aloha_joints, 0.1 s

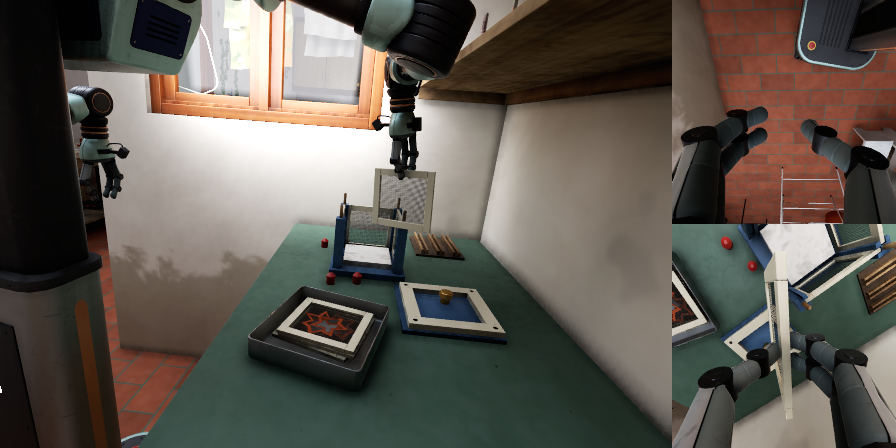R joints -5 72 108 63 -86 38, 432 -511 325, 12 -13 -98, 92 -35 16, 4, tips 0 -11 145, 12 10 146, -12 10 146. L joints -27 8 136 6 -107 12, 265 257 204, 2 2 -100, -99 -11 -2, 32, tips 0 25 145, 12 -24 147, -12 -24 147. Torso joints 872. Base. Camera -464 -566 437, 93 23 -28, 26 -96 7
[-0.477, 0.137, 2.379, 0.104, -1.875, 0.203, 0.25, 0.000, 0.025, 0.145, 0.012, -0.024, 0.147, -0.012, -0.024, 0.147, -0.086, 1.265, 1.877, 1.093, -1.499, 0.663, 0.03, 0.000, -0.011, 0.145, 0.012, 0.010, 0.146, -0.012, 0.010, 0.146, 0.872, 0.000, 0.000, 0.000]

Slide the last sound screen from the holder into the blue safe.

[-0.477, 0.138, 2.379, 0.105, -1.875, 0.204, 0.26, 0.000, 0.025, 0.145, 0.012, -0.023, 0.147, -0.012, -0.024, 0.147, 0.038, 1.175, 1.902, 1.079, -1.619, 0.489, 0.00, 0.000, 0.000, 0.140, 0.012, 0.003, 0.144, -0.012, 0.003, 0.143, 0.872, 0.000, 0.000, 0.000]
